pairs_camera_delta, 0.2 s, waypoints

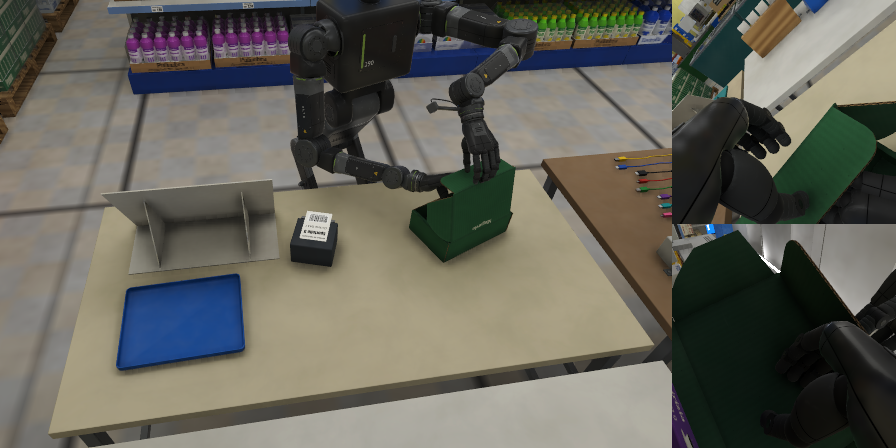R 370 -58 1365, 59 77 -25, 64 -63 -43, 40, tips 15 20 125, 21 74 125, 4 74 125, -13 74 122, -28 77 109. L 367 -136 1297, 9 82 57, -20 -54 82, 48, tips 15 -15 125, 21 -78 125, 4 -79 125, -13 -80 121, -27 -81 109. Base. Camera 1843, 2 -71 -71

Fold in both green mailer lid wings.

R: position x=-4 y=+12 z=+16 rotation rx=+3.0 ry=+0.0 rz=+2.9 grip=+1 thumb thumb_x=+0 thumb_y=+0 thumb_z=+0 index index_x=+0 index_y=+0 index_z=+0 middle middle_x=+0 middle_y=+0 middle_z=+1 ring ring_x=-1 ring_y=+3 ring_z=+1 little little_x=+0 little_y=+0 little_z=+0 | L: position x=+1 y=+16 z=+12 rotation rx=+0.3 ry=+0.0 rz=+0.0 grip=+8 thumb thumb_x=+2 thumb_y=+8 thumb_z=+0 middle middle_x=+0 middle_y=+0 middle_z=+0 little little_x=+0 little_y=+0 little_z=+0 | base forward=+0 left=+0 turn_left=+0.0
